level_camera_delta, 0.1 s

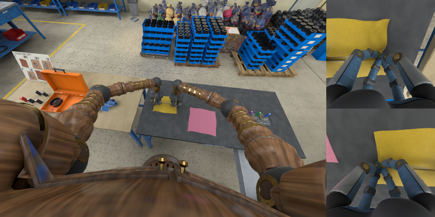R 130 922 591, 6 100 0, -60 3 80, 6, tips 0 -12 181, 21 -1 181, 0 13 181, -8 0 183. L -68 922 623, -6 100 2, -80 -3 -59, 0, tips 0 12 180, 24 0 179, 0 -7 182, -14 -1 180. Base. Camera 1744, 0 86 50, 100 0 0

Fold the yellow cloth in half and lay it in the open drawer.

R500504500500500500494t500510499i499500498m500490500r502500496 L498504499500500500500t500499499i494500500m499504499r503501499 B500500500
